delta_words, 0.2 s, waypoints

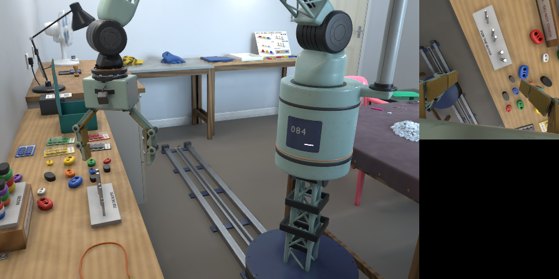R -257 414 917, 0 100 0, -99 0 16, 176. Base. Camera 485, 0 35 94, 100 0 0

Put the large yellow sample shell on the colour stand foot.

R left 40 up 8 away 29 ccw 3 close 40 B500500500
